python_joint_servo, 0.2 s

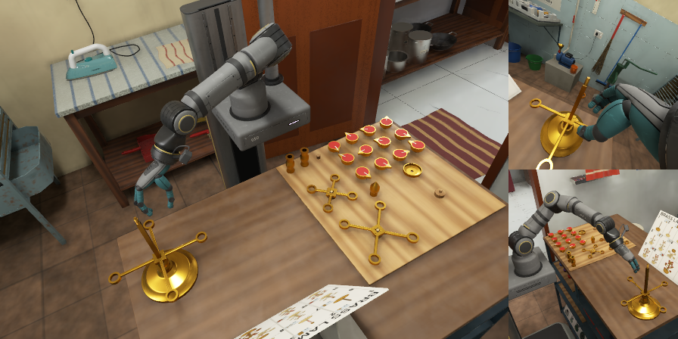R joints -10 51 -79 92 53 38 29, 440 -408 229, 35 -6 -93, -14 -99 2, 36, tips 13 15 104, 18 64 105, 4 64 105. Torso joints 591. Base. Camera 1013 -363 830, -66 24 -71, 44 89 -12
arm.servo_j([-0.169, 0.892, -1.373, 1.604, 0.920, 0.655, 0.507])
arm.gripper.move(0.036)
arm.move_thumb(0.013, 0.015, 0.104)
arm.move_index(0.018, 0.064, 0.105)
arm.move_middle(0.004, 0.064, 0.105)
torso.move(0.591)
base.move(0.000, 0.000, 0.000)

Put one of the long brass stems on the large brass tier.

arm.servo_j([-0.248, 0.690, -1.295, 1.747, 0.946, 0.541, 0.218])
